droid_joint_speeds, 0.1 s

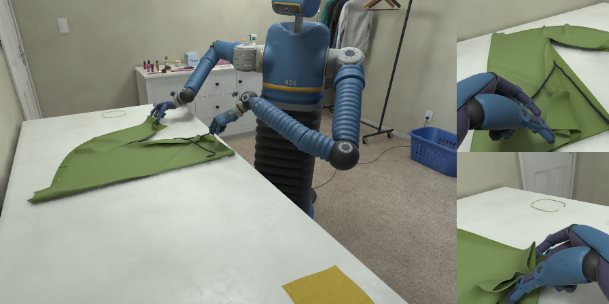R joints 95 147 -128 141 -6 -59 158, 169 -739 26, 70 -25 -67, -34 -94 0, 31, tips 16 9 144, 15 75 142, 6 35 79, -9 31 70. L joints 64 7 -88 129 31 -74 91, 297 -313 72, -30 -40 -86, -80 60 0, 13, tips 17 -22 144, 15 -64 142, 6 -34 81, -9 -31 70. Torso joints 330. Camera 1633 191 682, -85 -28 -45, -32 95 1

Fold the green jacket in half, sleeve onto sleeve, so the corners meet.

[-0.20, -0.03, 0.29, 0.05, 0.25, -0.01, 0.02, 0.96, 0.000, 0.047, 0.000, 0.000, -0.042, -0.014, 0.000, 0.005, -0.015, 0.000, -0.003, -0.012, -0.01, 0.00, -0.01, 0.00, -0.01, 0.01, 0.00, 0.89, 0.000, 0.000, 0.000, 0.000, 0.000, 0.000, 0.000, 0.000, 0.000, 0.000, 0.000, 0.000, 0.005]
